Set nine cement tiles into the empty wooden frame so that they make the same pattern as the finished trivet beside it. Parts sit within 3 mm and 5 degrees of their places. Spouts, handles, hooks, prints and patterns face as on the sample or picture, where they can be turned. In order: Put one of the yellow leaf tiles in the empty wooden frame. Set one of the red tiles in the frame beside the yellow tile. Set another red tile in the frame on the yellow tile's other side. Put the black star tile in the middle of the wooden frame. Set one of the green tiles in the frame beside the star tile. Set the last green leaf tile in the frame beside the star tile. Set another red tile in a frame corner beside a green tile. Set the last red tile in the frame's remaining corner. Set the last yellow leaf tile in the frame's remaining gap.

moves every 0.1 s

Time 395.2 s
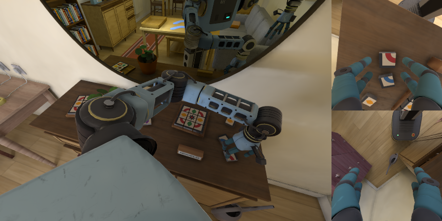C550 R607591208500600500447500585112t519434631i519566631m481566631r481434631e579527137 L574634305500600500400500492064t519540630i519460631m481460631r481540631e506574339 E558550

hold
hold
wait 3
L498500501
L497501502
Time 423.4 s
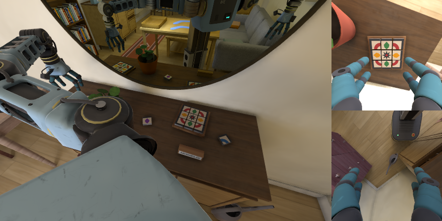C550 R607591208500600500447500585112t519434631i519566631m481566631r481434631e580527137 L382606377500600500400500501074t519545631i519455631m481455631r481546631e409547306 E558550

hold
hold
hold
hold
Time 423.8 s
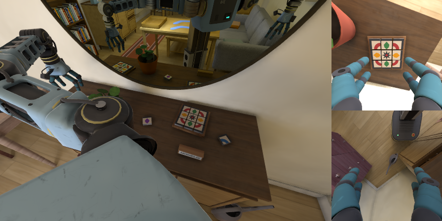C550 R607591208500600500447500585112t519434631i519566631m481566631r481434631e580527137 L382606377500600500400500501074t519545631i519455631m481455631r481546631e409547306 E558550

done
